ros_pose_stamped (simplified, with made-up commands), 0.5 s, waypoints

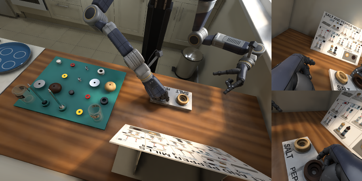R 505 123 888, -33 33 -88, 71 70 0, 48, tips 15 4 125, 15 90 126, 6 44 74, -10 41 66, -22 39 60. L 403 391 950, 30 -81 -50, -94 -34 0, 72, tips 15 12 123, 15 -106 124, 6 -44 74, -10 -40 66, -22 -39 59. Base. Camera 928 48 1463, -57 -8 -82, -24 97 7
right_pose: {position: {x: 0.5055, y: 0.1233, z: 0.8882}, orientation: {x: -0.376, y: -0.895, z: -0.093, w: 0.221}}
right_gripper: {position: 0.0483}
right_thumb: {thumb_x: 0.0154, thumb_y: 0.0037, thumb_z: 0.1248}
right_index: {index_x: 0.0149, index_y: 0.0904, index_z: 0.1259}
right_middle: {middle_x: 0.0064, middle_y: 0.0436, middle_z: 0.0740}
right_ring: {ring_x: -0.0097, ring_y: 0.0405, ring_z: 0.0659}
right_little: {little_x: -0.0216, little_y: 0.0390, little_z: 0.0595}
left_pose: {position: {x: 0.4029, y: 0.3908, z: 0.9505}, orientation: {x: 0.709, y: -0.498, z: 0.410, w: 0.285}}
left_gripper: {position: 0.0719}
left_thumb: {thumb_x: 0.0151, thumb_y: 0.0123, thumb_z: 0.1230}
left_index: {index_x: 0.0153, index_y: -0.1056, index_z: 0.1237}
left_middle: {middle_x: 0.0062, middle_y: -0.0437, middle_z: 0.0742}
left_ring: {ring_x: -0.0097, ring_y: -0.0402, ring_z: 0.0660}
left_little: {little_x: -0.0216, little_y: -0.0386, little_z: 0.0594}
base: {forward: 0.0000, left: 0.0000, turn_left: 0.000}

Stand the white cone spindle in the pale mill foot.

right_pose: {position: {x: 0.5152, y: 0.1012, z: 0.9168}, orientation: {x: -0.376, y: -0.895, z: -0.093, w: 0.221}}
right_thumb: {thumb_x: 0.0155, thumb_y: 0.0037, thumb_z: 0.1248}
right_index: {index_x: 0.0149, index_y: 0.0902, index_z: 0.1259}
right_middle: {middle_x: 0.0064, middle_y: 0.0436, middle_z: 0.0737}
right_ring: {ring_x: -0.0097, ring_y: 0.0405, ring_z: 0.0661}
right_little: {little_x: -0.0213, little_y: 0.0392, little_z: 0.0588}
left_pose: {position: {x: 0.4029, y: 0.3907, z: 0.9505}, orientation: {x: 0.709, y: -0.498, z: 0.409, w: 0.285}}
left_gripper: {position: 0.0718}
left_thumb: {thumb_x: 0.0151, thumb_y: 0.0120, thumb_z: 0.1231}
left_index: {index_x: 0.0154, index_y: -0.1057, index_z: 0.1241}
left_middle: {middle_x: 0.0060, middle_y: -0.0433, middle_z: 0.0747}
left_ring: {ring_x: -0.0098, ring_y: -0.0402, ring_z: 0.0659}
left_little: {little_x: -0.0214, little_y: -0.0386, little_z: 0.0600}
